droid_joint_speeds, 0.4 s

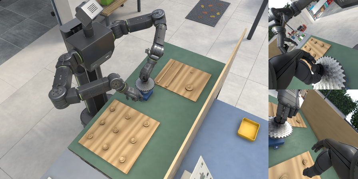R joints 101 47 -91 112 -98 60 -151, 513 -91 212, -1 0 -100, 76 65 0, 60, tips 12 3 105, 20 76 105, 5 76 105, -8 34 55, -18 33 50. L joints 112 50 -109 112 126 -53 -42, 440 97 190, 0 1 -100, 3 100 1, 35, tips 13 -16 104, 20 -63 105, 5 -63 105, -8 -34 55, -18 -33 49. Torso joints 717. Base. Camera 1067 -626 1259, -45 44 -78, 74 67 -4

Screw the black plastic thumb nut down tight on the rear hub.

[0.00, -0.01, 0.00, -0.01, 0.00, 0.00, 0.00, 0.26, 0.000, 0.000, 0.000, 0.000, 0.000, 0.000, 0.000, 0.000, 0.000, 0.000, 0.000, 0.000, 0.000, 0.000, 0.000, 0.46, -0.11, -0.38, 0.61, -1.86, 0.02, 3.33, 0.57, 0.000, 0.000, 0.000, 0.000, 0.000, 0.000, 0.000, 0.000, 0.000, 0.000, 0.000, 0.000, 0.002, 0.000, 0.002, -0.001, 0.000, 0.000, 0.000]
